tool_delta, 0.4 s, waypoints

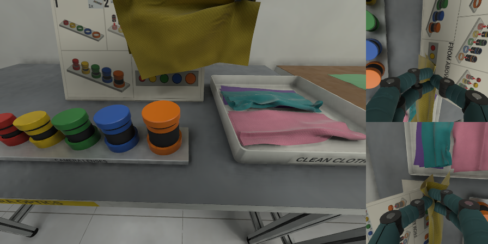R 99 -39 290, 0 94 35, 1 35 -94, 0, tips 0 0 144, 12 10 147, -12 16 144. L -95 -35 276, 0 94 35, 0 -35 94, 0, tips 0 14 143, 12 1 143, -12 4 144. Base. Head 0 40. Camera 196, 0 64 77, 100 0 0

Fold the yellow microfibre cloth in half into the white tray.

R500500500t500512494i500487494m500496499 L500500500t500494497i500503499m500507496 B497438501
